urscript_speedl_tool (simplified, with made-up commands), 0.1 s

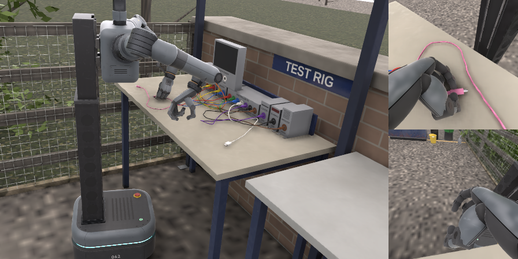R -8 577 1364, 15 88 -45, -99 15 -4, 18, tips 17 23 108, 26 71 109, 6 44 75, -13 40 67. L -171 725 2031, -44 88 16, -12 -23 96, 1, tips 17 -30 108, 24 -52 110, 6 -44 66, -13 -42 58. Base. Camera 1568, 3 41 91, 100 -7 0

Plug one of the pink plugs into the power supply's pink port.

right: speedl(in_tool([0.000, 0.000, 0.000, 0.00, 0.00, 0.00]), a=5)
right: rq_move(206)
right: set_thumb([0.000, 0.000, 0.000])
right: set_index([0.000, 0.000, 0.000])
right: set_middle([0.000, 0.000, 0.000])
right: set_ring([0.000, 0.000, 0.000])
left: speedl(in_tool([-0.006, 0.007, 0.001, 0.00, 0.00, 0.00]), a=5)
left: rq_move(247)
left: set_thumb([0.001, 0.015, 0.005])
left: set_index([0.000, -0.011, 0.005])
left: set_middle([0.000, 0.000, 0.000])
left: set_ring([-0.001, 0.010, 0.000])
set_base([0.000, 0.000, 0.00])
